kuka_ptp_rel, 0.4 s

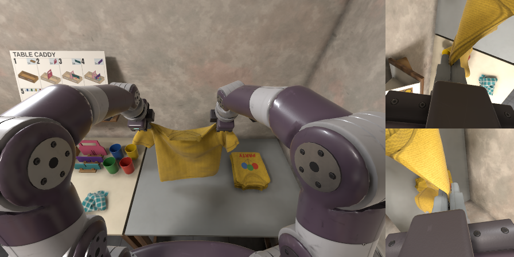R joints -16 4 8 104 -13 38 -65, 488 -101 1229, 47 -1 -88, 88 -1 47, 7. L joints -3 6 -2 113 -3 34 -86, 490 173 1233, 49 0 -87, -87 1 -49, 5. Torso joints 784. Base. Camera 24 1 1664, 72 0 -69, 0 -100 0

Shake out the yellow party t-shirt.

R: PTP_REL {A1 -0.21, A2 -0.47, A3 0.30, A4 0.21, A5 -0.15, A6 0.00, A7 0.30}
R: GRIP(5.0)
L: PTP_REL {A1 0.10, A2 -0.42, A3 0.53, A4 -0.16, A5 0.08, A6 0.04, A7 -0.15}
L: GRIP(0.0)
